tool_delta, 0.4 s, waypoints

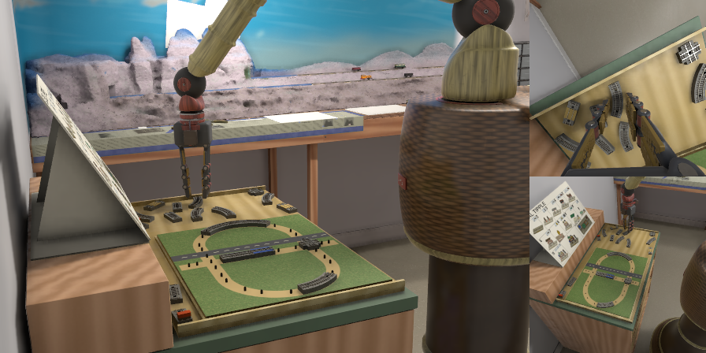R -189 417 1488, 1 100 -1, 100 -1 -6, 33. Base. Camera 468, -1 25 97, 100 3 0

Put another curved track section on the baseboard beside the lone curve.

R500500516501501499500 B500500500
